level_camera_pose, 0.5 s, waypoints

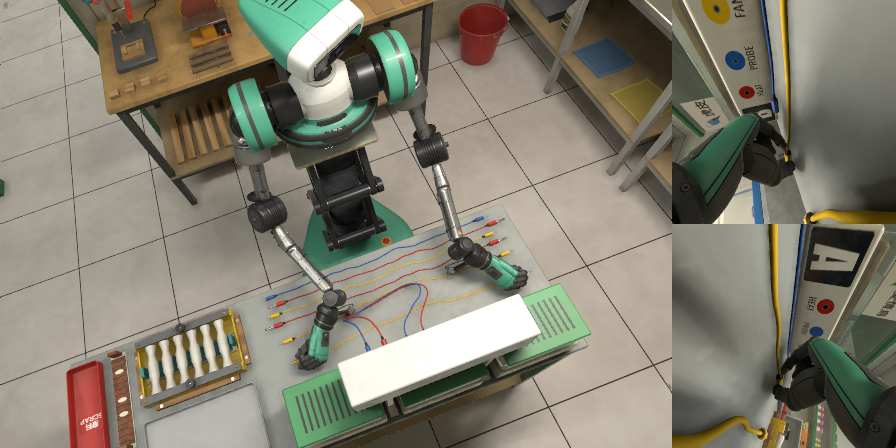R -275 1360 252, -80 53 -27, 31 -1 -95, 7, tips 14 31 124, 15 63 126, 7 43 75, -10 40 66, -22 39 59. L 392 1360 490, 80 53 28, -34 2 94, 7, tips 14 -31 124, 15 -63 125, 6 -44 75, -10 -41 66, -21 -39 60. Base. Camera 1370, -11 88 45, 99 12 0
R431840313420553473531499405007t500500500i500500500m500500500r500500500l500500500 L598840372580553528466502594007t500500500i500500500m500500500r500500500l500500500 B500500500

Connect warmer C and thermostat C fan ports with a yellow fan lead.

R431841313420553473532499405000t500509500i501488500r500501500l500500501 L598841372580553528466502594000t501492500i501509500
